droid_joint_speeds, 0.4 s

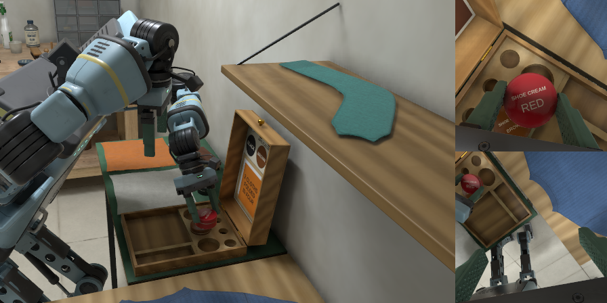R joints 170 43 -95 91 127 -115 55, 432 -249 399, 0 0 -100, 0 -100 0, 110. L joints 133 13 -99 100 -103 59 47, 530 -77 100, 36 -36 -86, -72 -69 -1, 58. Torso joints 333. Base. Camera 621 -1094 799, -4 90 -44, 100 7 6

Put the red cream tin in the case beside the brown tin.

[0.00, 0.00, 0.00, 0.00, 0.00, 0.00, 0.00, 0.00, -0.16, -0.24, -0.11, -0.32, -0.07, -0.15, -0.08, 0.52, 0.000, 0.000, 0.000, 0.000]
